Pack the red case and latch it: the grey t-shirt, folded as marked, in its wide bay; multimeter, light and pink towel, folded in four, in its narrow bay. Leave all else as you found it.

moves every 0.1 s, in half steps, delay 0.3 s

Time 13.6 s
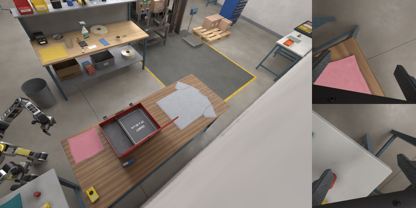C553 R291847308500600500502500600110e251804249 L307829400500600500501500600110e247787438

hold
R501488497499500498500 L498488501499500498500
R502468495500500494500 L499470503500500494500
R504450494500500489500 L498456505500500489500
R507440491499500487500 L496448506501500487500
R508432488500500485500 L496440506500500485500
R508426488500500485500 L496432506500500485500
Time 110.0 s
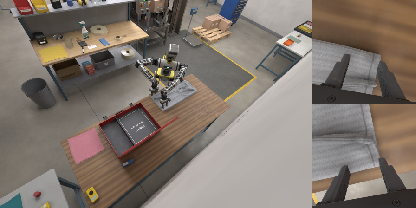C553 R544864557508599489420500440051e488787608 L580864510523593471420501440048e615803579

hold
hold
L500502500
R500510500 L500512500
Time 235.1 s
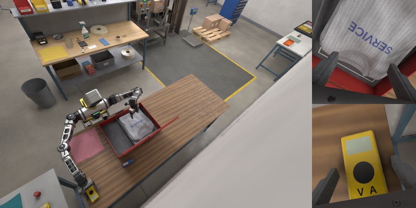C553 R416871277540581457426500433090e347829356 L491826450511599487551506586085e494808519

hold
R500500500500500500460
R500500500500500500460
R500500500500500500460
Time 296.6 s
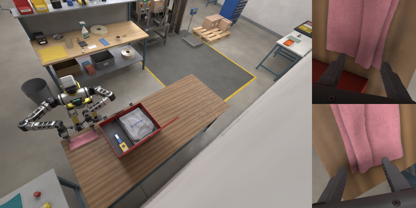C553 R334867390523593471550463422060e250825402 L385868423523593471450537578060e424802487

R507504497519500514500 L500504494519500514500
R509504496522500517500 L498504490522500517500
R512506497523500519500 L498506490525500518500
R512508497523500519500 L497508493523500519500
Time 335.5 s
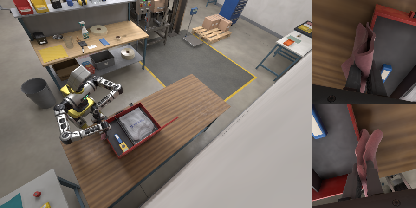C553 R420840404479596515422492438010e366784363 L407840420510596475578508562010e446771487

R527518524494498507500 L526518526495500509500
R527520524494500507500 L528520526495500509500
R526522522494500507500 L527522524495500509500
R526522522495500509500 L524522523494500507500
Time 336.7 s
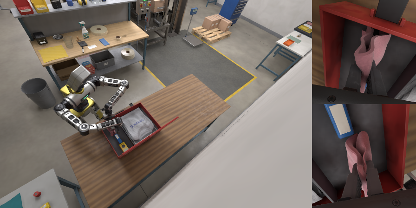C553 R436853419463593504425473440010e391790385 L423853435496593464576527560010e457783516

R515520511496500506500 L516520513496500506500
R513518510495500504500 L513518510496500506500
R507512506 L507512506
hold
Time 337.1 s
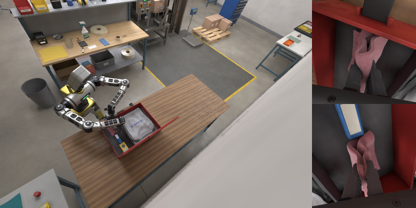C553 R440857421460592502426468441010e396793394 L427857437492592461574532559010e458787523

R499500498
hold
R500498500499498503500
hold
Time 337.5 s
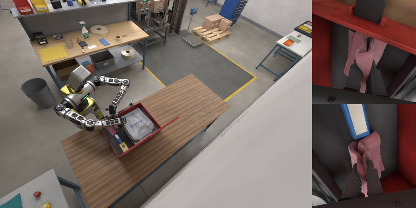C553 R441859423459591500426467442010e398795398 L429859439490591459574534558010e458789526

R500500500 L501500502
hold
R499496498500500500500 L497494499
R493480494502500499500 L494480496502500499500
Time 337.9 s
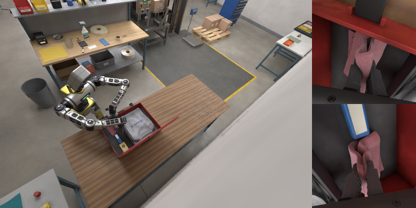C553 R441859423458591500426466441010e398795399 L428859439490591460574534558010e458789526

R490466491501500497500 L488468492503500497500
R487464488501500497500 L485464491e498468479
R485466489504500499500 L485468491503500497500e499472481
R485470489504500499500 L485470489503500497500
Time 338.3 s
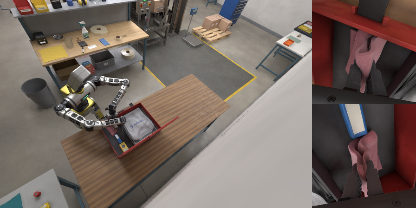C553 R441856422459591501426468441010e397794397 L428856438491591460574533559010e458788525

R484474487502500499500 L483474490503500497500
R484476487501500497500 L482478488
R482482488501500497500 L482484488501500497500
R481486484 L481486486503500497500
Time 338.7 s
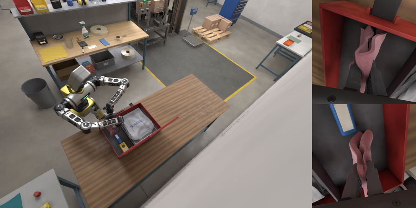C553 R437850419461592503425470440010e394790390 L425849436494592462575529559010e458783521

R480488482504500499500 L479488485
R478488483503500497500 L476490484501498497500
R478490483 L476492484503500497500
R478494483502498499500 L477494486
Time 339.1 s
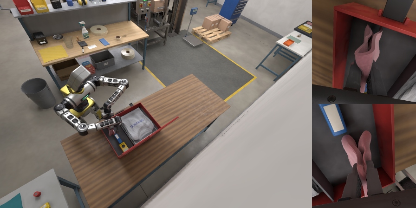C553 R433846416463593504425472440010e390787384 L421846433496593464576527560010e457780515

R480496482 L480496487
R483498485 L482498488
R484500487 L484500487
R486500486 L485502489
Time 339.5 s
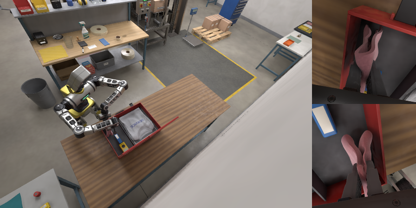C553 R428844413464593505425475439010e385786378 L416844429497594465576525560010e455778508

R487500488 L487502490
R487500490 L487502490
R489502489 L488502492
R490504491 L491502493
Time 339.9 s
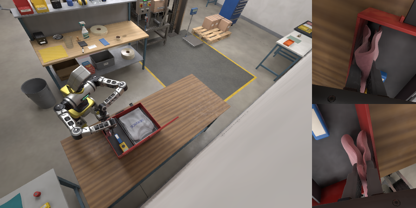C553 R425844410464593505425475439010e381786374 L412844426497594465576525560010e454778504

R493504492 L491502495
hold
hold
hold
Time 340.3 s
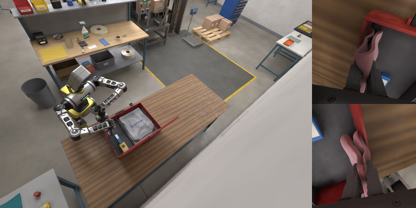C553 R423845408464593505425475439010e379786372 L410845424497594465576525560010e453778501

hold
hold
hold
hold
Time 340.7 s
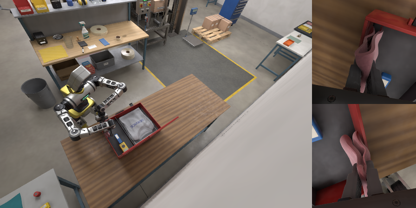C553 R422845408464593505425474439010e378786371 L410845424497594465576525560010e453778500

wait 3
R509500505 L507502506
R515502511 L513502512
R519504514 L517504517
R519506514 L517506517
R519506514498500501500 L519508514499498503500
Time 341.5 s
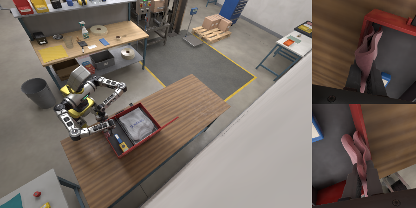C553 R423845408464593505425475439010e379786372 L410845424497594465576525560010e453778501

R520508513 L519508514
R520510513498500501500 L519510516
R519512514498500501500 L519514516499500503500
R520516513496500501500 L519516516497500503500
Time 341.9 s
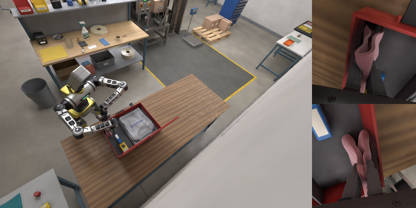C553 R427846412464593504425474440010e383787376 L415846428496593464575526561010e455779506

R521518515497500503500 L522518517497500503500e506506530
R521520515497500503500 L520520518497500503500
R521522515497500503500 L519522516497500503500
R521522515497500503500 L519524516498500505500
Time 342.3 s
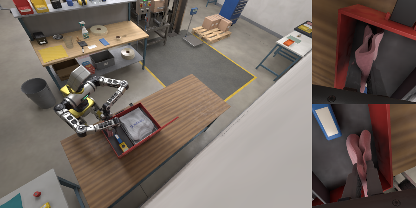C553 R432849415462593503425472440010e388788381 L419849431495593463575529560010e457782512

R521524515497500503500 L521524515498500505500
R521526515495500504500 L519526516497500503500
R520526513 L519528516497500503500
R518526512497500503500 L519526516497500503500
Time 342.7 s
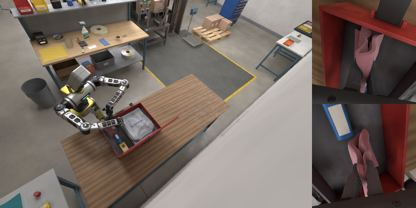C553 R437854419460592502426469441010e393791388 L424854435492592461574532559010e458785519

R517524510497500503500 L516524513497500503500
R515522509497500503500 L513520510
R512520508496498501500 L511520511499500503500
R512516508496498501500 L510518509
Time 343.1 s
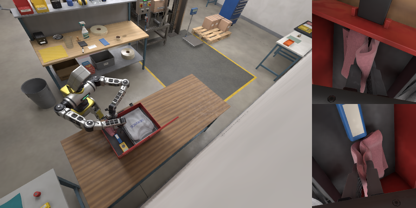C553 R440859421458591500426466442010e397795397 L427859438490591459573534559010e458789525

R511516506497500503500 L510516509499500503500
R509516505 L507516508
R506514504 L507514506499500503500
R505510502496500501500 L504512505499500503500
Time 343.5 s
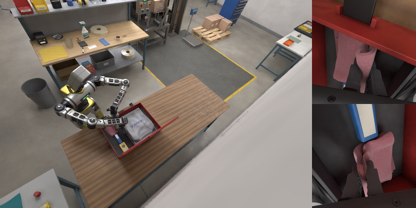C553 R444864424456590498427463442010e400798405 L430864440489590458573536558010e458791528

R503510503 L504510505499500503500
L501506504
hold
hold
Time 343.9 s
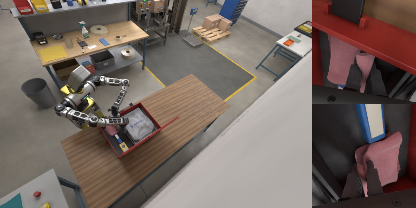C553 R445867425455589497427462443010e401801411 L432867441487589457572538558010e458793530

hold
R502498499501500502510 L500500500498500501510
R502498499499500503518 L500498500498500501518
R501498502 L501496502
R501496502500498500508 L503494501500500500508
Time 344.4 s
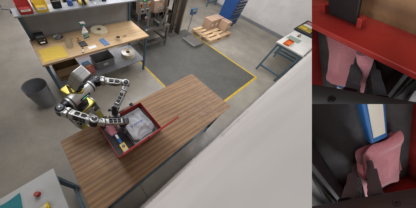C553 R445868425455589497427462443010e401801412 L432868441487589457572538558010e457794530

R501494502 L502494499
R503494503500500500500 L503494501
R507492506 L506490504
R508488510502500499500 L509488507
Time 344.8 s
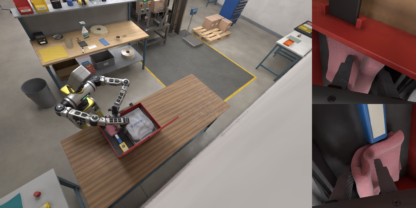C553 R445867425455589497428461443036e401801414 L432867442487589456572539557036e457793531

R511484511 L513484510501500497500
R515480509503500497500 L515478509503500497500
R513476510503500497500 L513476510505500496500
R509474507505500496500 L509474507505500496500
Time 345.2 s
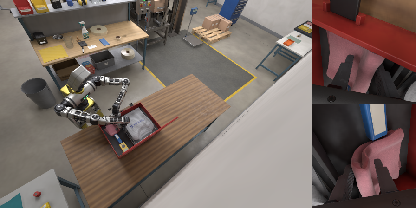C553 R447865426455589497428462442036e402800416 L433865443487589456572539557036e457792533

R505470502504500494500 L505470502504500494500
R502466499505500491500 L500468500506500493500
R500462500507500491500 L498464501507500491500
R497458499507500491500 L500458500507500491500e499462487
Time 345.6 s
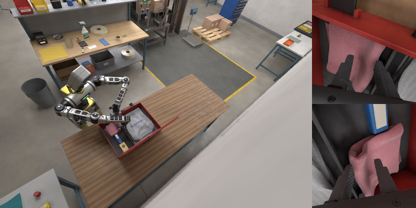C553 R449860428457590500427465442036e403798418 L436860445489590459573535558036e457789534

R497452499509500490500 L499452498509500490500
R497448499511500489500 L497448499510500487500
R499446498511500489500 L497446497510500487500
R497446499510500487500 L499446496510500487500
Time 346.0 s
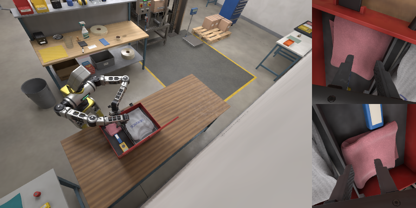C553 R449852428463593503425473440036e401792406 L436852445495593463575528560036e457782532

R497466499 L499466498
L500490500503500497500
hold
hold
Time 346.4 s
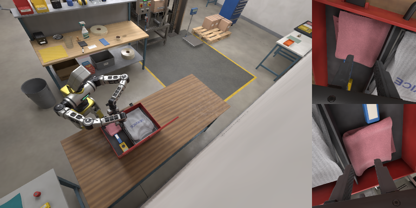C553 R449840428472595511423484438036e397785396 L436840444504595470577516561036e456773528

R500500500502500499500
R500500500
R500496500e500490500 L500496500e500492500
R500484500e501478502 L500482500e500480500
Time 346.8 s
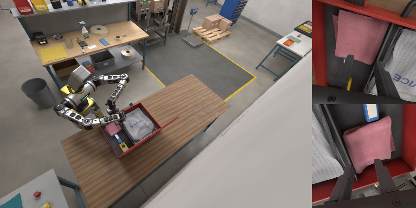C553 R449839428473596511423485438036e397785395 L436839444506596471578514562036e456772527

R500466500e501466502 L500466500e500466500
R500454500e500456500 L500454500e499458503
R500454500e500458500 L500454500e499458503
R500460500e500464500 L500460500e500462500
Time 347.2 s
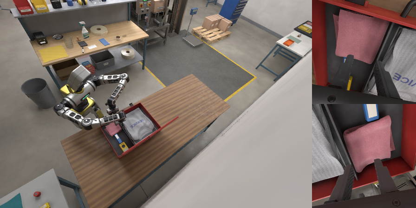C553 R449837428473596512423486438036e396782395 L436837444506596471578514562036e456770527

R500460500e500462500 L500460500e500462500
R499466498e500462500 L500466500e500464500
R499480498e500472500 L500480500e502472499
hold
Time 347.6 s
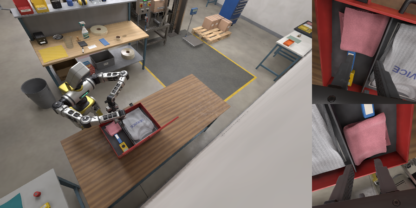C553 R449827428473596512423486438036e396773395 L436827444506596471578514562036e456761527

hold
R500500500
hold
hold
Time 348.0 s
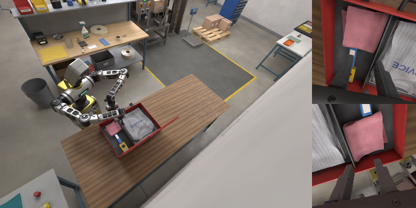C553 R449822428473596512423486438036e396768395 L436822444506596471578514562036e456755527

B501500496
B507500484
B514500468
L500500496 B520499453
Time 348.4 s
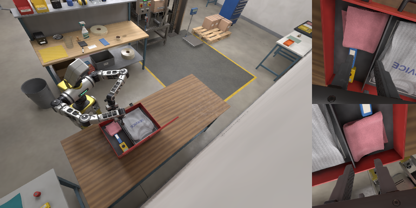C553 R449822428473596512423486438036e396768395 L436822444506596471578514562036e456755527

R500502496 B525498442
B528498435
B529499433
B528499436
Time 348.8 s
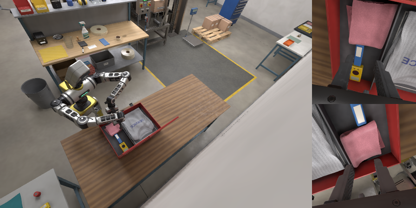C553 R448822416474596514418486445036e393768388 L437822434503596471583514554036e464755514

L500500500 B524499444
B519499455
B513499469
B506499486
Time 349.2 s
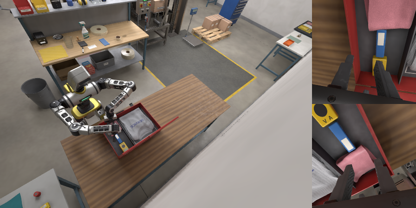C553 R444822392477596519409486461036e383768373 L436822412498596471591514539036e478755482

R501498504 L501500504
R501498504
hold
hold
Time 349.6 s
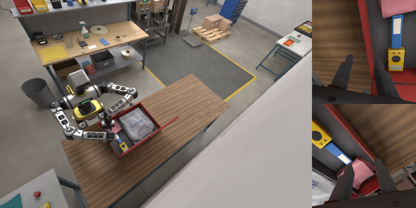C553 R438822376480596522405486472036e377768366 L433822396494596472595514527036e483755465

R489498489497496497500 L510492509500490496503
R477496481494490491500 L519484520503480490506
R471494477492488490500 L522478523503476490500
R473494476492486490500 L523476521501476491504
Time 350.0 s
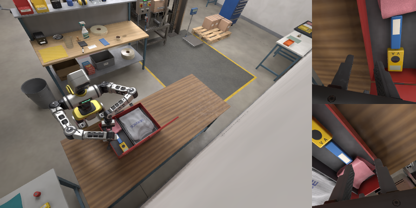C553 R439822377480596521405486472036e378768367 L433822397494596471595514528036e483755466

R474496478492486490500 L526474522499476492500
R474496478492484490500 L528472521499476492504
R474494478493482492500 L527470519495474493500
R477494479493482492500 L526468517494472496505
